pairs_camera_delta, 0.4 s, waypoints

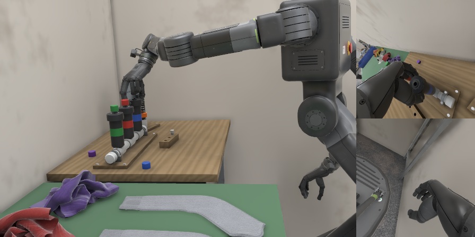R 577 334 1683, 6 98 20, -86 -5 51, 40, tips 15 20 124, 21 74 126, 4 75 125, -12 75 122, -28 77 109. L -163 -68 1458, 6 98 20, 70 -19 69, 50, tips 15 -14 124, 24 -79 125, 6 -79 125, -10 -41 66, -22 -39 59. Base. Camera 1180, -6 -98 -20

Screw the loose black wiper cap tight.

R: position x=+0 y=+0 z=+0 grip=+1 thumb thumb_x=+0 thumb_y=+0 thumb_z=+0 index index_x=+0 index_y=+0 index_z=+0 ring ring_x=+0 ring_y=+0 ring_z=+0 little little_x=+0 little_y=+0 little_z=+0 | L: position x=+0 y=+1 z=+0 rotation rx=+2.6 ry=+35.6 rz=+7.2 grip=-17 thumb thumb_x=+0 thumb_y=-13 thumb_z=-2 index index_x=-1 index_y=+6 index_z=-1 middle middle_x=+0 middle_y=+7 middle_z=-2 ring ring_x=+0 ring_y=+0 ring_z=-2 little little_x=+1 little_y=+0 little_z=-2 | base forward=+0 left=+0 turn_left=+0.0
